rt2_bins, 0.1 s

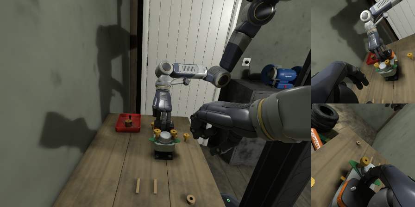R 455 -45 96, 2 0 -100, 3 100 0, 62, tips 15 8 125, 24 85 125, 7 85 126, -10 42 56, -22 42 51. L 396 245 227, 15 -27 -95, -47 82 -31, 32, tips 15 -23 124, 24 -70 126, 7 -70 125, -10 -40 66, -21 -39 60. Base. Camera 534 518 430, -6 -92 -39, -100 4 6

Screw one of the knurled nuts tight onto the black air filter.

0 128 128 128 128 128 128 75 128 128 128 128 128 128 128 128 128 128 127 130 128 128 129 128 128 128 128 128 128 170 128 128 128 128 128 128 128 128 128 128 128 128 128 128 128 128 128 128
